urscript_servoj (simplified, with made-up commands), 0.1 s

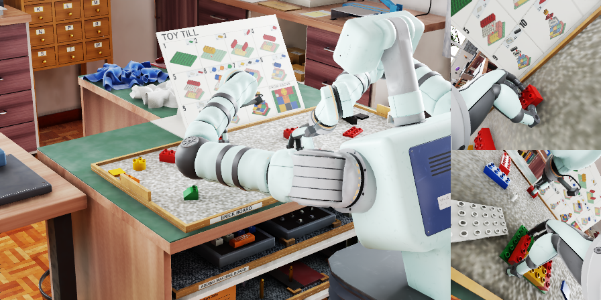R joints 123 38 -76 129 116 -126 160, 434 12 30, -1 -3 -100, 100 0 -1, 51, tips 13 -4 104, 12 82 105, 5 37 55. L joints 96 39 -49 85 81 -114 101, 693 83 14, -1 0 -100, -99 -14 1, 20, tips 13 -14 91, 14 -57 92, 5 -37 62. Torso joints 76. Camera -785 1135 723, 75 -55 -37, -59 -81 1
right: servoj([2.1490, 0.6704, -1.3256, 2.2510, 2.0166, -2.1915, 2.7844])
right: rq_move(95)
right: set_thumb([0.013, -0.004, 0.104])
right: set_index([0.012, 0.082, 0.105])
right: set_middle([0.005, 0.037, 0.055])
left: servoj([1.6673, 0.6856, -0.8616, 1.4806, 1.4203, -1.9827, 1.7598])
left: rq_move(191)
left: set_thumb([0.013, -0.014, 0.091])
left: set_index([0.014, -0.057, 0.092])
left: set_middle([0.005, -0.037, 0.062])
set_torso([0.076])

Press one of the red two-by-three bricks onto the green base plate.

right: servoj([2.1688, 0.6774, -1.3168, 2.2454, 2.0389, -2.1876, 2.7748])
right: rq_move(77)
right: set_thumb([0.014, -0.009, 0.104])
right: set_index([0.013, 0.089, 0.104])
right: set_middle([0.005, 0.036, 0.061])
left: rq_move(206)
left: set_thumb([0.014, -0.019, 0.090])
left: set_index([0.015, -0.055, 0.090])
left: set_middle([0.005, -0.037, 0.060])
